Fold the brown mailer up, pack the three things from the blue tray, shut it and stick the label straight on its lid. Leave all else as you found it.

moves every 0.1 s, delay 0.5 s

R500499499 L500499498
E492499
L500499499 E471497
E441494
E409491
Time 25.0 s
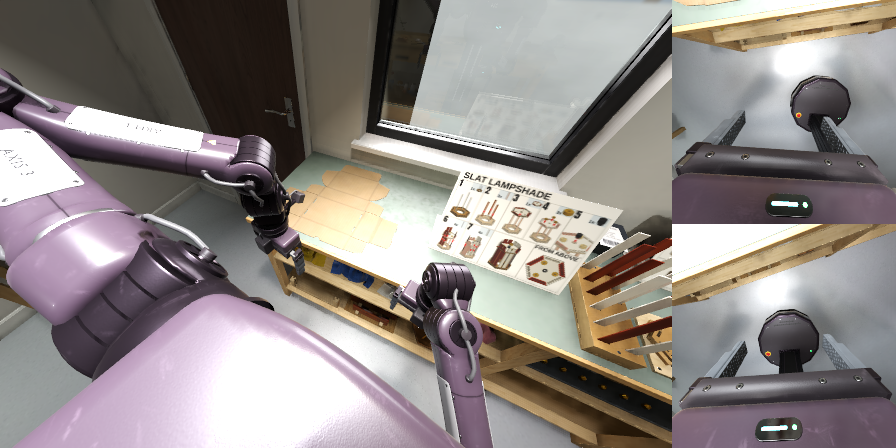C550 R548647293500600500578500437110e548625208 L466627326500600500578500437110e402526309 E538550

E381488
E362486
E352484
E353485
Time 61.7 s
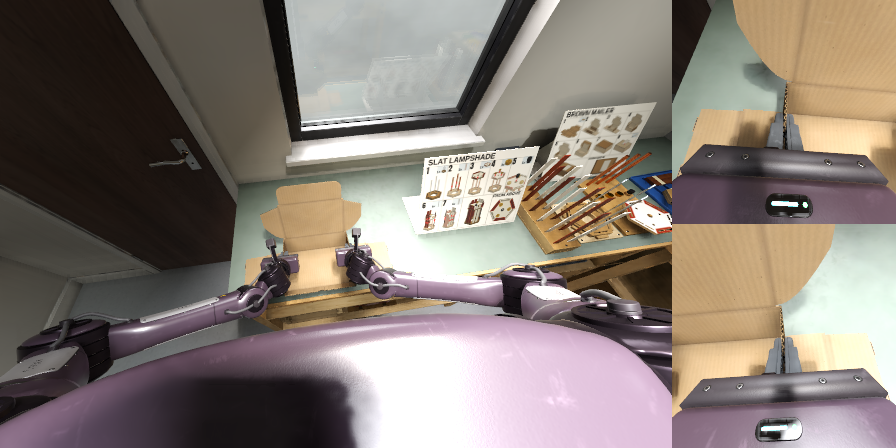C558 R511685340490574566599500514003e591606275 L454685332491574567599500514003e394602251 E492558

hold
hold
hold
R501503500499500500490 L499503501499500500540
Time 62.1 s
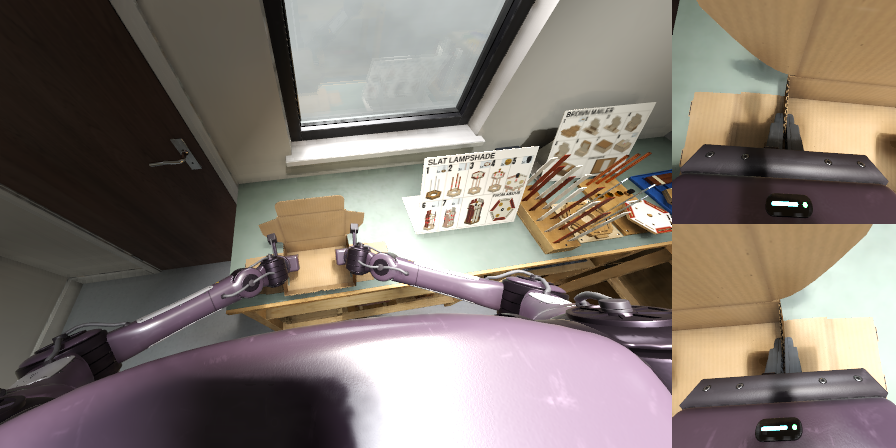C558 R511689337493586550599500514003e590609271 L454689329493586550599500514003e396605248 E492558

L499503501499500500540
L499503501499500500540
L499503501499500500540
L501500501500500500540
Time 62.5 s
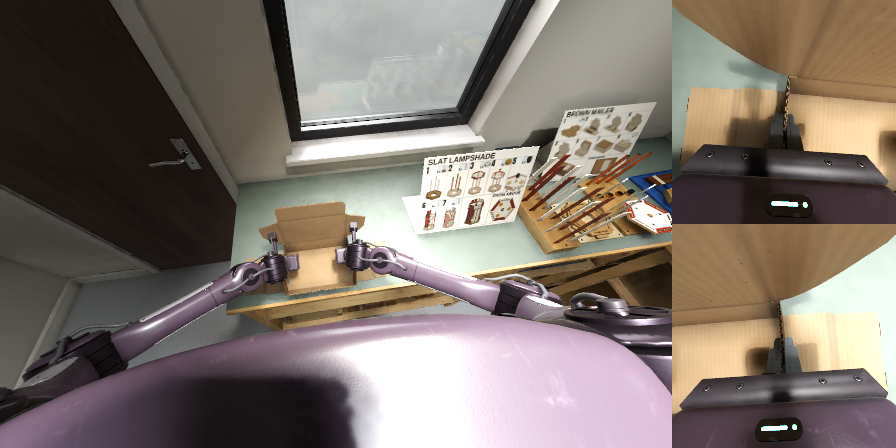C558 R511691336494589545599500514003e588610270 L454691328493588546599500514003e398606247 E492558

R501503500500500500500 L501498500500500500531
L501499499
hold
hold
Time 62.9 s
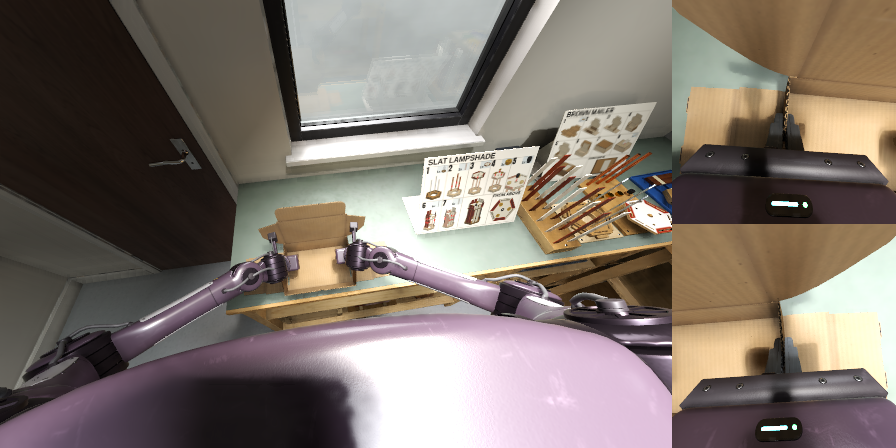C558 R511691336493589545599500514002e588610270 L454692328494589545599500514018e398606247 E492558

hold
L500496495504500500500
L499490486511501501500
L499485478516501502500
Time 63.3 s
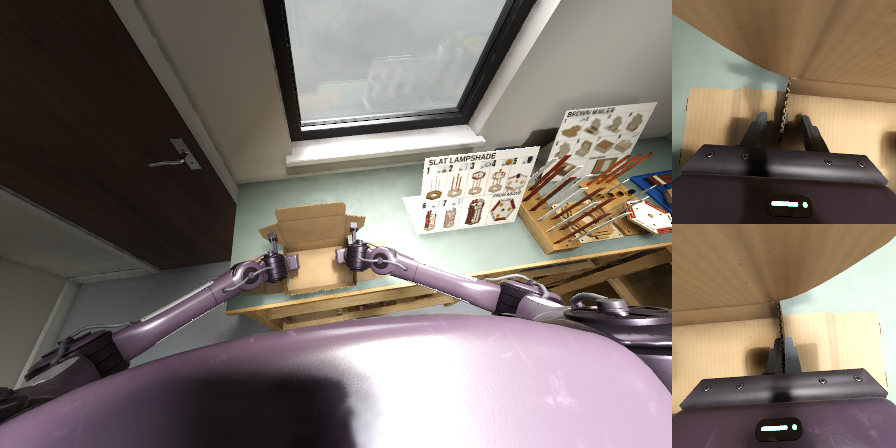C558 R511691336493589545599500514002e589610269 L454691328494589545599500514055e398606247 E492558

L499490474513500502500e486486503
L500501475
L502507484502500501500
L502509495
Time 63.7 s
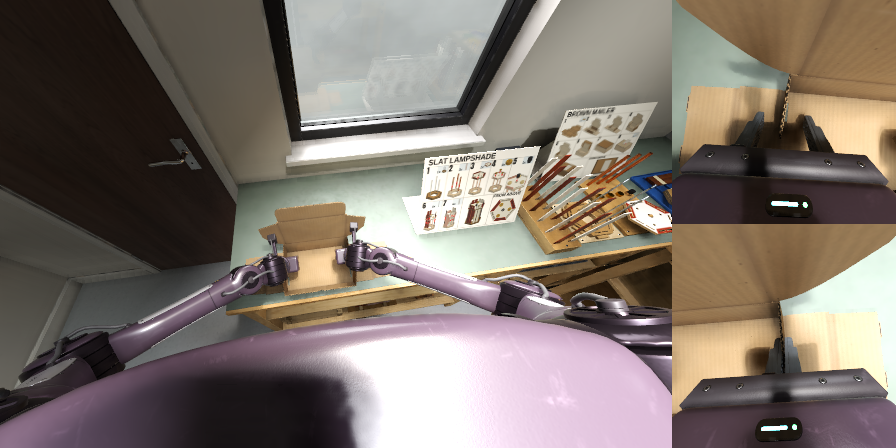C558 R511691335493589545599500514002e589610269 L454690326494587549599500514056e397605246 E492558

L500506505
L499502511
L500500513
L501500513
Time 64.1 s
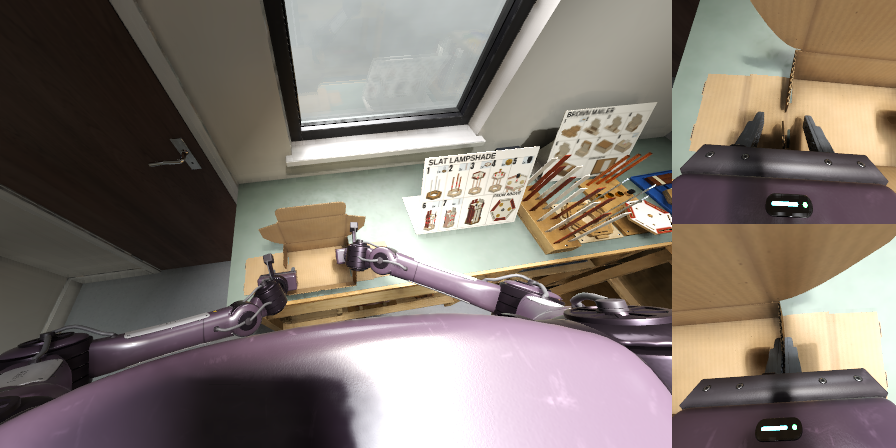C558 R511691336494589545599500514002e589610270 L454688316492579561599500513056e391600246 E492558

L501501512
L502502512
L502502509
L501501504
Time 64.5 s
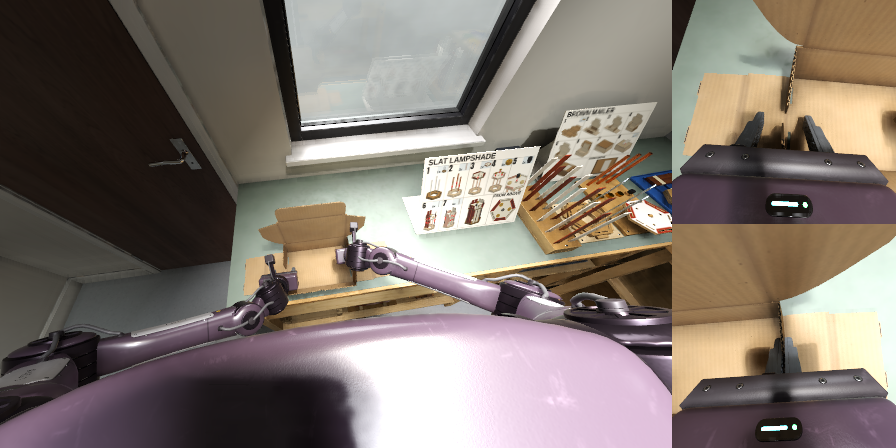C558 R511691336493589545599500514002e589610269 L454690319492578561599500513056e392601247 E492558

hold
hold
hold
hold
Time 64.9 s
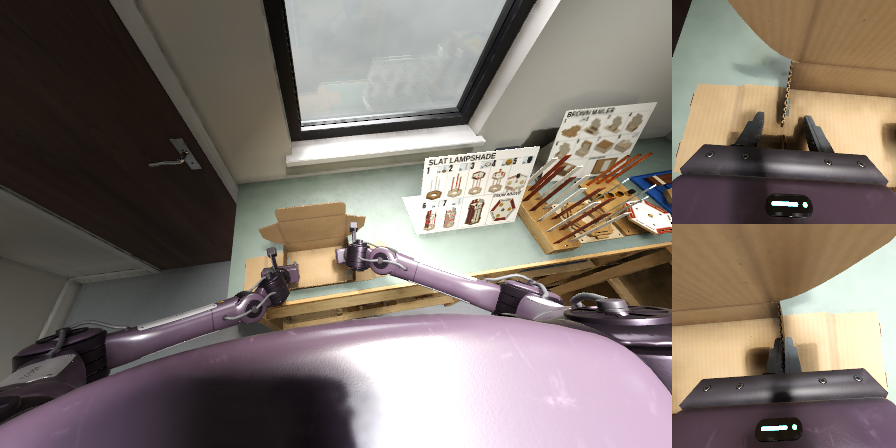C558 R511691336493589545599500514002e589610269 L455691325492579561599500513056e394602248 E492558

L500500500
L500501501
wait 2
R501501501495500499500 L500501503
R501500501491500499500 L500502505
R501501500493500499500 L500502504
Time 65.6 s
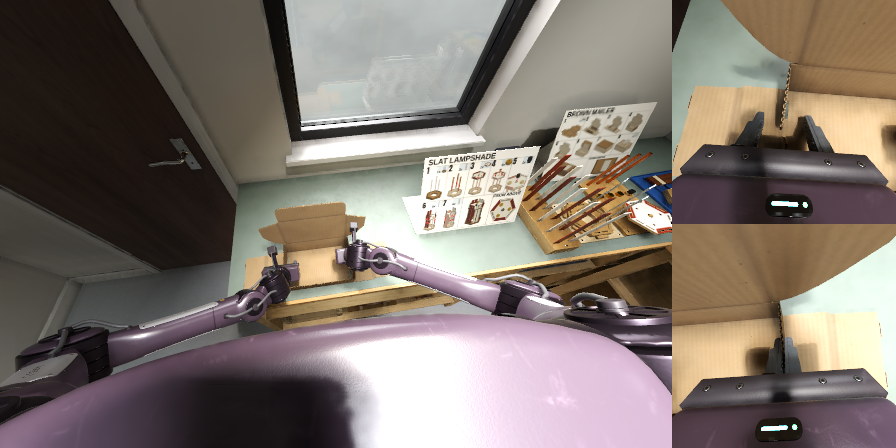C558 R511691336493589545599500514002e589610269 L455691325492579561599500513056e395603248 E492558

hold
R501503499
hold
L501500499500500500460
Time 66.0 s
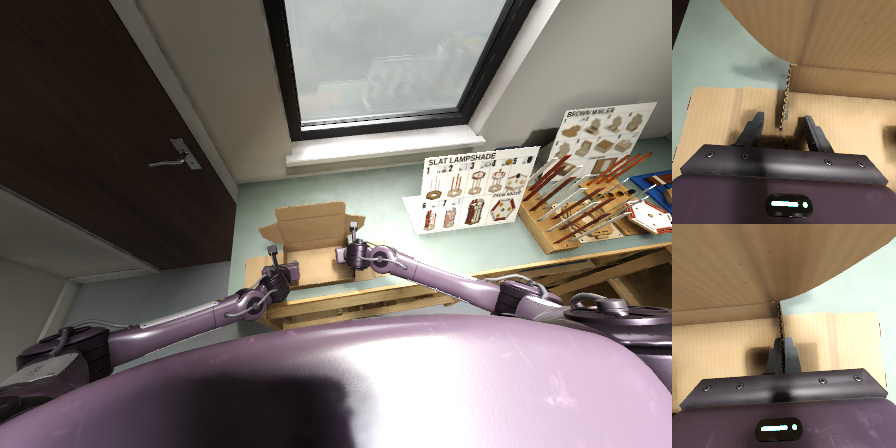C558 R511690336494590543599500514002e588611269 L454691326492579561599500513056e395603249 E492558

L501500499500500500460
L501500500501500500460
hold
L500500500500500500460
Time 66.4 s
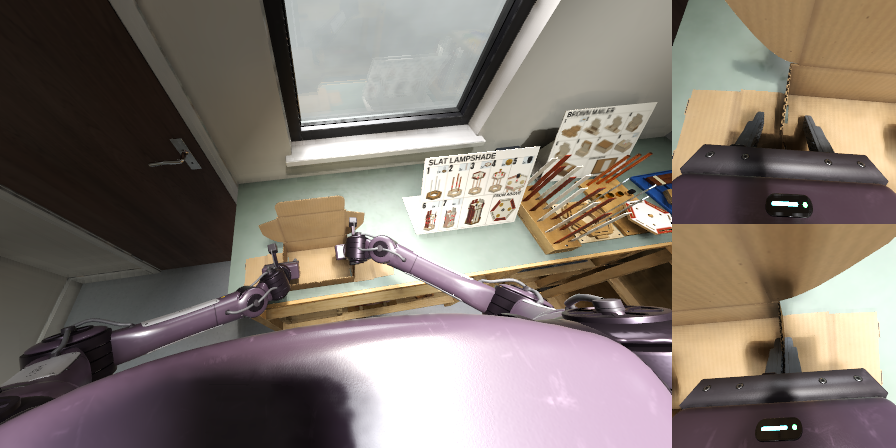C558 R511690336494592538599500514002e585612268 L454692327492579561599500513056e396603249 E492558

L500500499500500500472
hold
hold
hold
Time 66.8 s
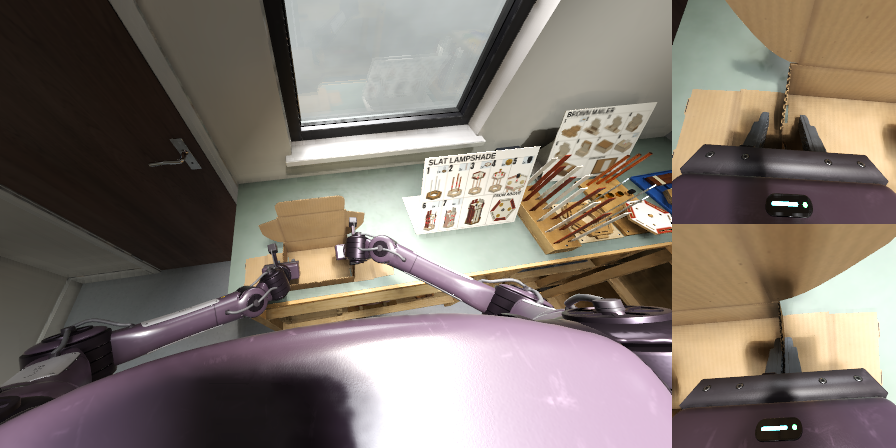C558 R511690336494592538599500514002e585612268 L454692327492579561599500513035e396603249 E492558

L500500500
hold
hold
R501503499500500500514
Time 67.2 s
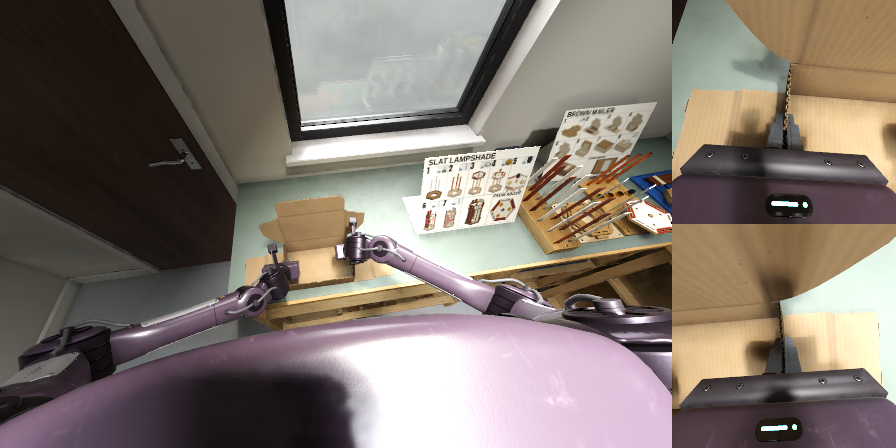C558 R511690336494592538599500514002e585612268 L454692327492579561599500513003e395603249 E492558

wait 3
R500499500500500500500
hold
R500487498
R500467497
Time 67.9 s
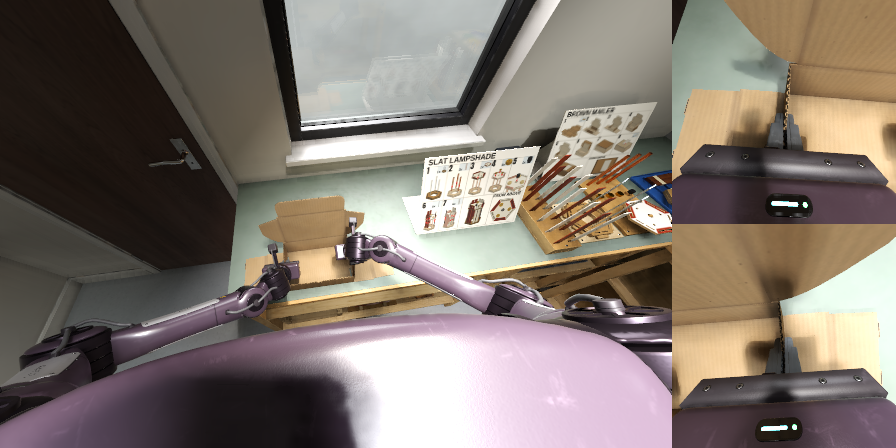C558 R511690336494592538599500514003e585612268 L454692327492579561599500513003e395603249 E492558

R500453496
R500450494
R513464491500501504484e501506477
R534487487500501511500
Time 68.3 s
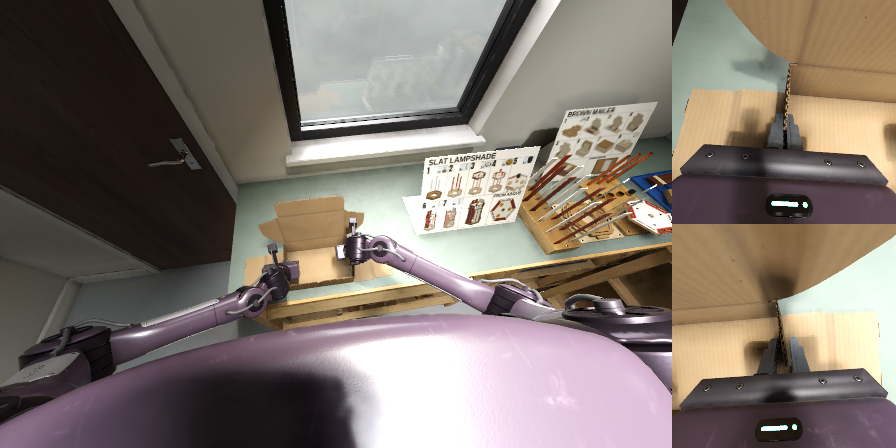C558 R512691336495593537599500514016e585612267 L454692327492579561599500513003e395603248 E492558

R549505489498500515500
R553512495495499516500e537478477
R552516503492498515500e526481491
R550518509490498514500e517486505
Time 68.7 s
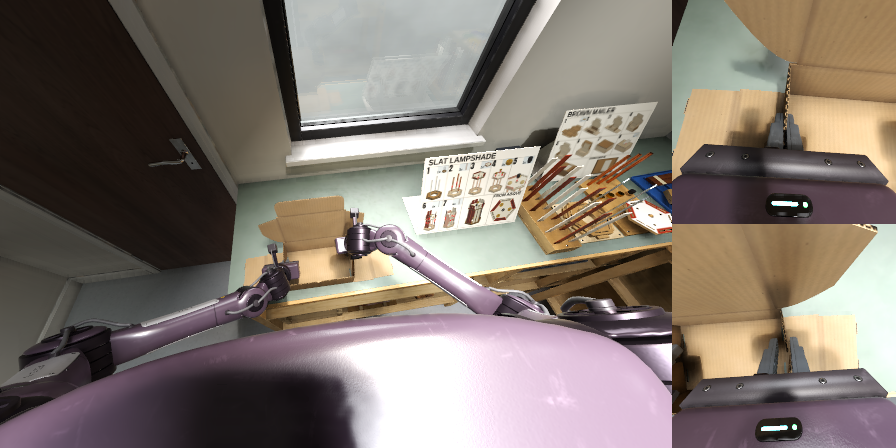C558 R511673334494592538599500514016e584615261 L454692327492579561599500513003e395603248 E492558

R548519512488497514500e509491515
R548518513488496514500
R536513509491497511500
R516505503
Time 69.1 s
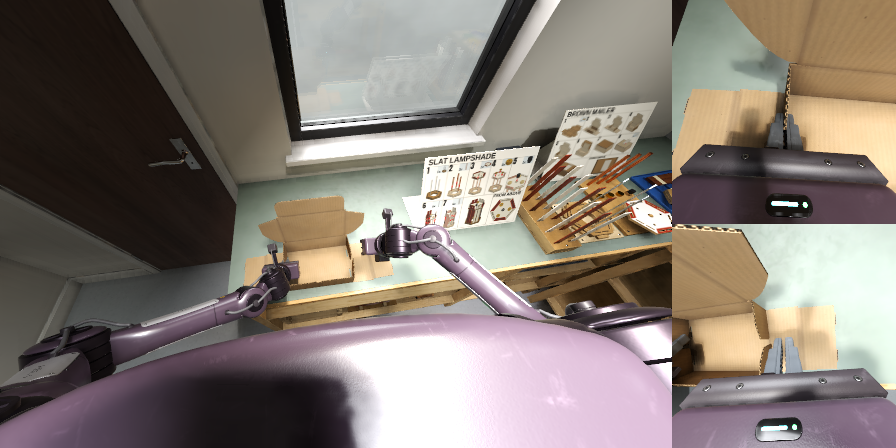C558 R529672331476591534597520514000e599608249 L454692327492579561599500513003e395603249 E492558

hold
hold
hold
hold
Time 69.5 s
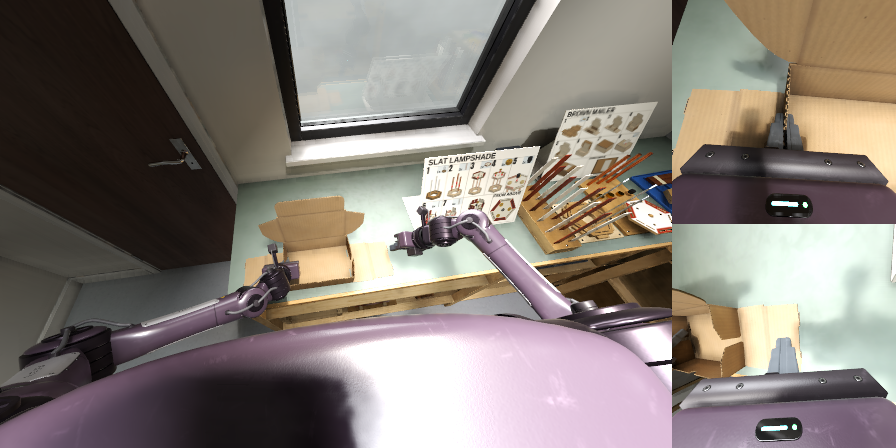C558 R552681336456588518590543513000e604603254 L454692327492579561599500513003e395603248 E492558

R500500500
R499500500
R498500500
hold
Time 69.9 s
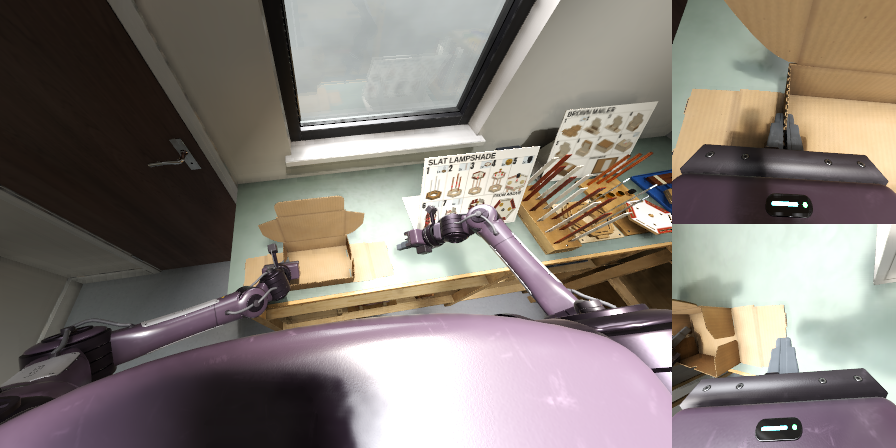C558 R556682336451586514587547512000e604603256 L454692327492579561599500513003e395603248 E492558

hold
hold
R499505498499500501500 L499500499501500496500
R498511497498500502500 L498500499501500492500e493496496
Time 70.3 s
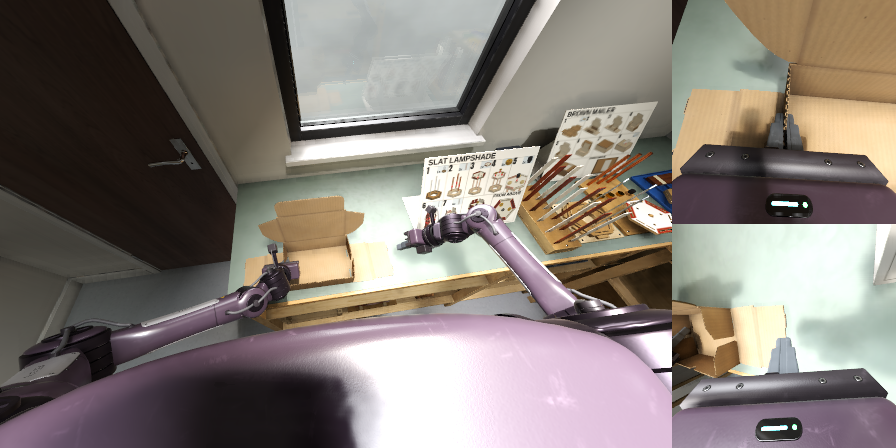C558 R556682337452586514587547512000e604603256 L454692327492579561599500513003e395603248 E492558

R497513496498500502500 L498500499501500491500
R496512497498500502500 L498500499501500492500
R487511496498500502500 L498500499501500495500
R478509496499500502500 L499500499500500500500
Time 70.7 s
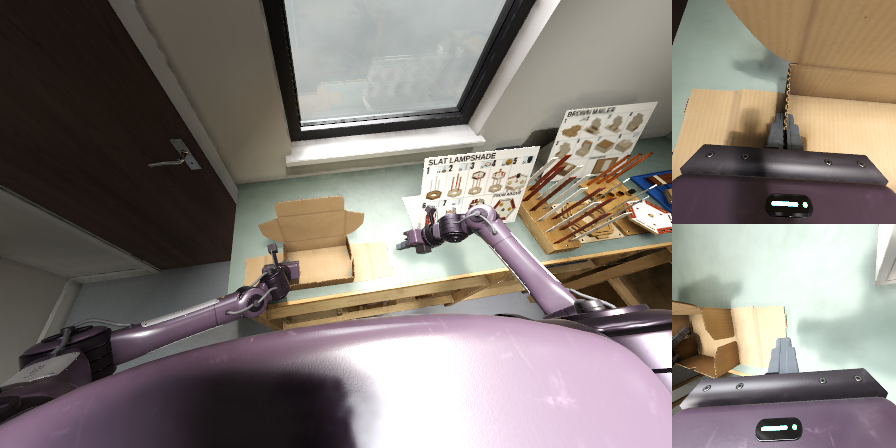C558 R555683337452586514587547512000e604603257 L454692327492579561599499513003e395603248 E492558

R476508496 L500500499500500504500
R479508496 L501500499499500506500
R477506496501499499500 L503500499499500506500
R474504496 L507500500500501505500
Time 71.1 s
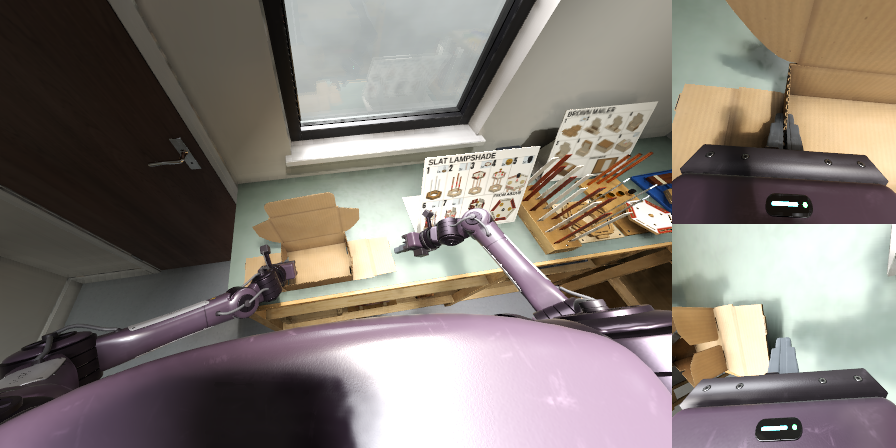C558 R554688336449585511586550510000e601605259 L454691327502578562598487513003e392601246 E492558

R474502495500500500500 L507500500500501502500
R474501494500500500500 L506500499
R476494494501501499500
R480487494503501496514
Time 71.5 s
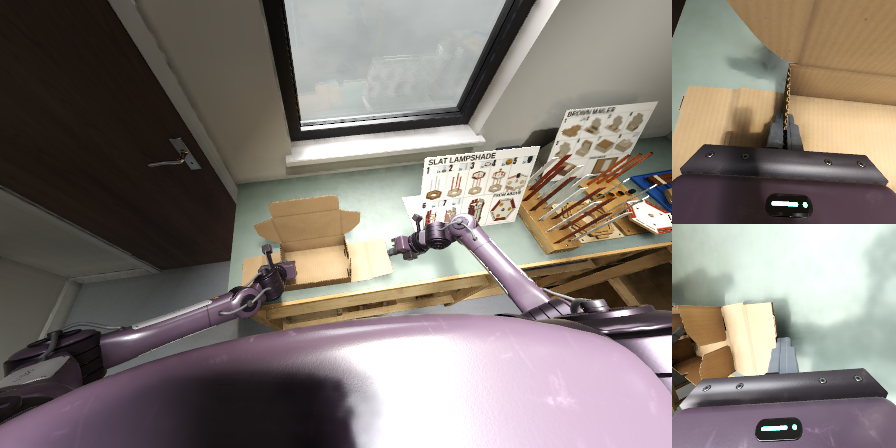C558 R546692335448585511586551510000e597608259 L452691327494579561599497514003e393602247 E492558

R484484495505501493510
R488483496506502490540
R490480498507502487540
R491481498507501485540
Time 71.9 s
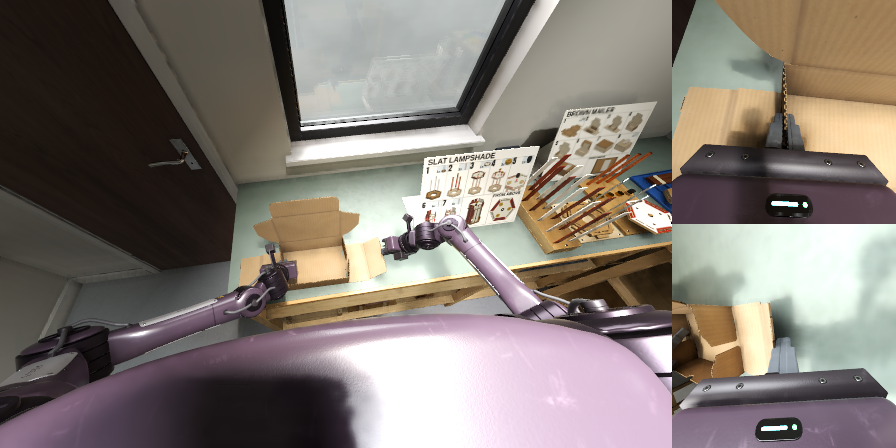C558 R538691335449585512586550510000e595609259 L452692327490579561599501515005e394603249 E492558

R492483498508501484540
R490483498508501484540
R483484497507500484531
R478486496506500485500
